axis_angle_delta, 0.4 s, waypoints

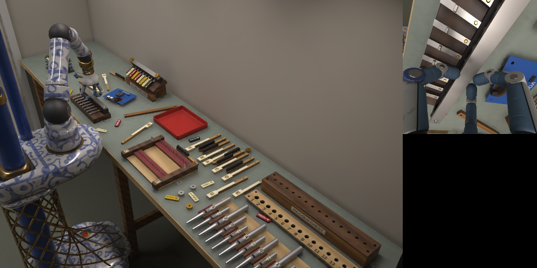R 366 398 65, 5 3 -100, 100 3 6, 20, tips 0 -26 133, 8 10 131, -11 10 130. Base. Camera -298 -1533 1153, 48 67 -57, 81 -59 -2

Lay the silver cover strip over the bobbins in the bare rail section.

position: 0.0 0.0 -0.3; gripper: 0.5; thumb: 0.0 0.1 0.0; index: -0.1 0.0 0.0; middle: 0.1 0.0 0.0
